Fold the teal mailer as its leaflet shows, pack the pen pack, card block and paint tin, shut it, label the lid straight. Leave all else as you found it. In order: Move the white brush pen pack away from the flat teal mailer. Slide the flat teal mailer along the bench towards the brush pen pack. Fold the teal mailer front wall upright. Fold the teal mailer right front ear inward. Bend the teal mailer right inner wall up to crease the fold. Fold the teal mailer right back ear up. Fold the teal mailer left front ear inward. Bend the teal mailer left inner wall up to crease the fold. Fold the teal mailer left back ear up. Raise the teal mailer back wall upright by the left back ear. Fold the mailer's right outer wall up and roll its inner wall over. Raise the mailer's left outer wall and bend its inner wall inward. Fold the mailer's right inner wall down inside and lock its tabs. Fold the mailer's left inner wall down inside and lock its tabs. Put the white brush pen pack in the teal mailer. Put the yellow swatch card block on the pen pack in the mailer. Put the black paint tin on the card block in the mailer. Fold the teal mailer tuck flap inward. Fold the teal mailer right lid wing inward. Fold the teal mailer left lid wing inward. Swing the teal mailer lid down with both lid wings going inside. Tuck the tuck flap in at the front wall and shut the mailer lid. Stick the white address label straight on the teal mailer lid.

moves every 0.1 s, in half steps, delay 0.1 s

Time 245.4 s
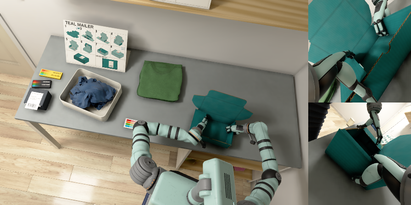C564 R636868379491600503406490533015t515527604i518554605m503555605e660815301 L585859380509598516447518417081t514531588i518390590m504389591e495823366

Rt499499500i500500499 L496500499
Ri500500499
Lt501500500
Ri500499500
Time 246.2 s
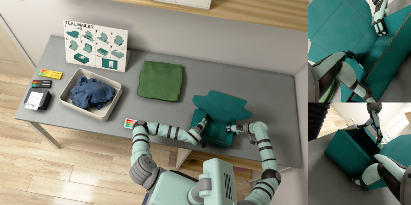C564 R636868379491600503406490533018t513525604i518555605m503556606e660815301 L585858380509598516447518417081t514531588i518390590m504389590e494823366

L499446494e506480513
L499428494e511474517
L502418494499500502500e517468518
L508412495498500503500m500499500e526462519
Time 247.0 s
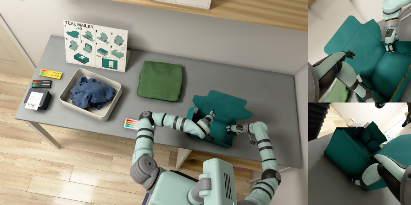C564 R636868379491600503406490533019t513524604i518555605m503556606e660816301 L589825379507599512445514418081t512531589i518390590m503389591e503808374

L525404498492504505500
L527402499494504506500
L529404500494502506500
L533410507493502503500
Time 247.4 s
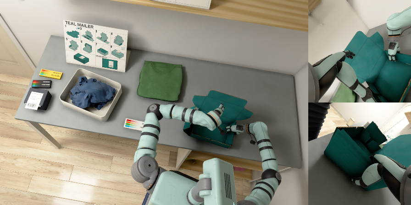C564 R636868379491600503406490533019t513524604i518555605m503556606e660816301 L595804379503600507443507418081t512531589i518390590m503389591e513791377

L545426527494504501500
L554448545496502502500
L559476560e562500478
L561498568
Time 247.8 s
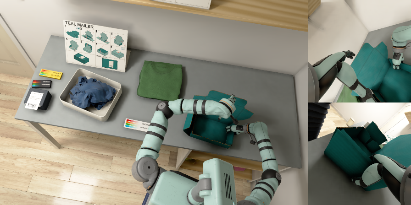C564 R636868379491600503406490533019t513524604i518555605m503556606e660816301 L606790386500600502441502419081t512531589i518390590m504389591e524779375

L560512573
L553514565
L528508537
hold
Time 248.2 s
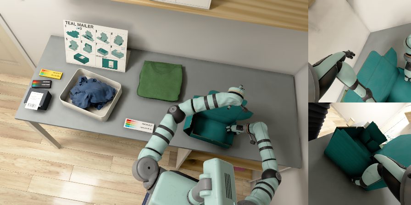C564 R636868379491600503406490533019t513524604i518555605m503556606e660815301 L619792400500600501441501419081t512531589i518390590m504389591e537778369

hold
hold
hold
L498500499m500501501
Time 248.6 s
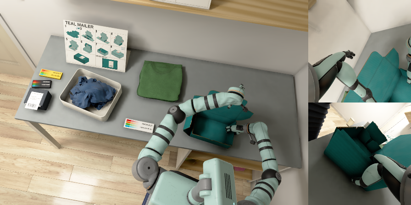C564 R636868379491600503406490533019t513524604i518555605m503556606e660815301 L619792401501600503442502419081t512531589i518390590m503389591e537778369

L499514497t500494505i500506505m500507505
L502530494t500490508i500512509m500512509
L502538494t500489508i500512509m500513509
L498540492i500512508m500513508
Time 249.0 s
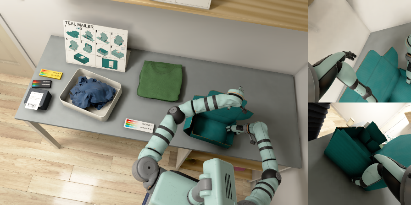C564 R636868379491600503406490533019t513524604i518555605m503556606e660815301 L620797401501600503442503419081t512525595i518398596m504398598e537781369

L496532488t500495503i500512507m500513506
L495518482t500496502i500512506m500512504
L494506477t500495503i500513504m500511502
L491496473t500494503i500505501m500511500
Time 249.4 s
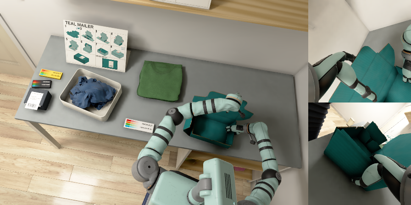C564 R636868379491600503406490533019t513524604i518555605m503556606e660815301 L620804398501600503442503419081t512517600i518411604m504413605e536786369

L491492470t500493504i500496499m500505500
L491492470t500493503m500505500
L492494471t500490502m500504500
L493494474t500490501
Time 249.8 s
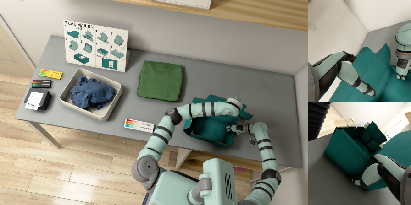C564 R636868379491600503406490533019t513524604i518555605m503556606e660815301 L619803392501600503442503419081t512509604i518410604m504422605e535787370

L492494476
L494496477t500495500m499500500
L494498480i500502501m500501500
L495496482t500489501i500508503m500504500
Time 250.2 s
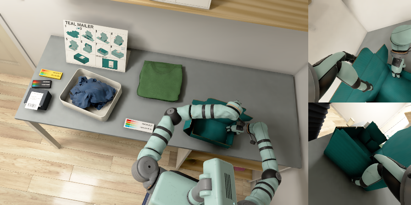C564 R636868379491600503406490533019t513523604i518555605m503556606e660815301 L618803387501600503442503419071t513500604i518410604m503423605e534787370

L495496490t501478500i500515504m501509500
Lt502471497i500519503m501511499
Lt501480498i500513502m500507499
Lt499516500i500500498m500494500
